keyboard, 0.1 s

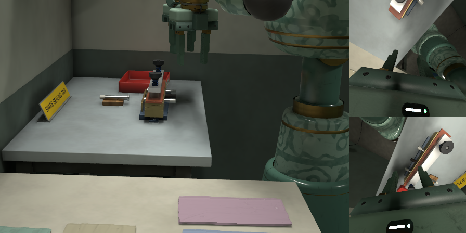R 26 224 1495, 0 100 0, -75 0 -66, 52. L 49 222 1305, 0 100 1, 91 -1 41, 52. Base. Camera 1202, 1 27 96, 100 -3 0

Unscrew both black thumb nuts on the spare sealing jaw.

B 13 -7 -1.0
